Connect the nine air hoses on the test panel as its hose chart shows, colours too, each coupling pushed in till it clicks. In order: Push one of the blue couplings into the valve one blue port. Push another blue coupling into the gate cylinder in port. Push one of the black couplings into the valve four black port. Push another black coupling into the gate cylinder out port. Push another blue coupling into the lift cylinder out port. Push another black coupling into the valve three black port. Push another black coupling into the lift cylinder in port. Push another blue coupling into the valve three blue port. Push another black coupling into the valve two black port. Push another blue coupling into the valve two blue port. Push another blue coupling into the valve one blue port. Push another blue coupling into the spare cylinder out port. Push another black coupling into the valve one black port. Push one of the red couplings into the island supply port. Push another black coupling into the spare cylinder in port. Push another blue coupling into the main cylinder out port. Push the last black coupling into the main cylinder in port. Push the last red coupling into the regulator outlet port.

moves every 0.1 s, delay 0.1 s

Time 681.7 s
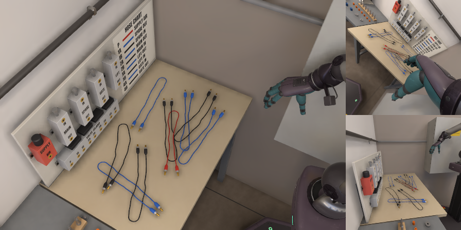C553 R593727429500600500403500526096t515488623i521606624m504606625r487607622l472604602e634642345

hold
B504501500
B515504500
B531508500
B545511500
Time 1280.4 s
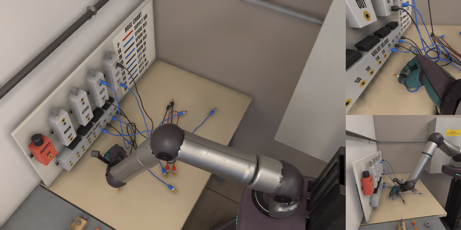C553 R434810430443577529545500589002t516536625i516560626m507545564r490543557l478541552e499698378

R503500503
hold
hold
hold
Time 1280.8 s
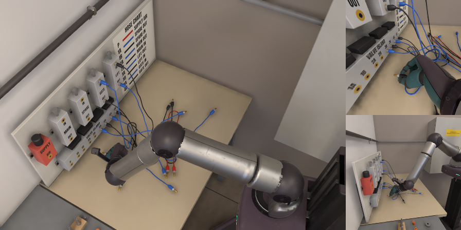C553 R435810432445578530548500588001t515536625i516560626m507544566r490542559l479540553e500698379

hold
R501500495
R501501490t500505498i500495498m500500502r500500501l500500501
R501504485
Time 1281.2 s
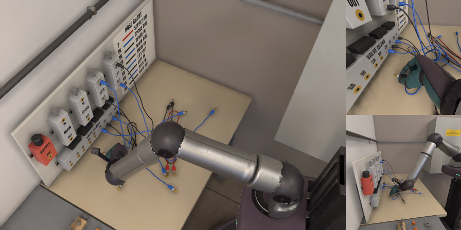C553 R435810432445578530548500588001t515536625i516560626m507544566r490542559l479540553e500698379

R501506484
R501508487t501505499l501500501
R501509491
R501508495e496508493
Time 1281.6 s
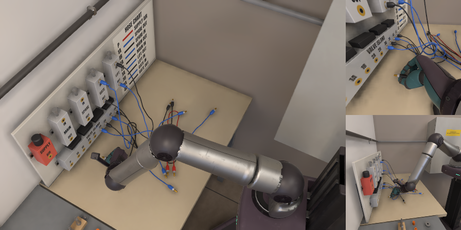C553 R435812427445578530548500588002t515536624i516560625m507544567r490542560l478540554e499699377

R501506498e497506493
R501505499e497507497
R502504500
hold
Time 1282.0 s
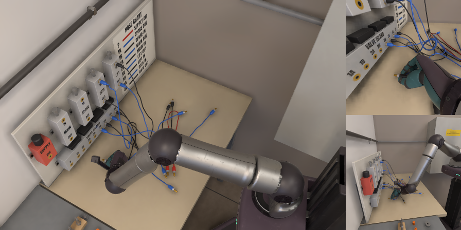C553 R435814426445578530548500588002t515536625i516560625m507544568r490542560l479540555e498701375

hold
hold
R501501501
R501502501t499504499i500496500m500500501r500499501
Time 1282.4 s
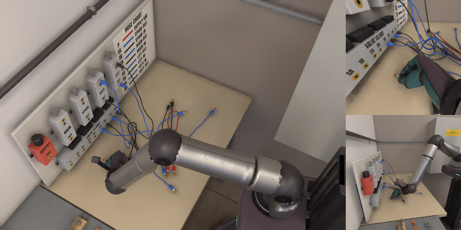C553 R435815426445578530548500588002t516536625i516560625m507544568r490542560l479540555e498702375

Ri501497500m500500502l500500501
R501502500t499503499r500499502
R501502500m499500502l500499502
Ri500497499r500500502
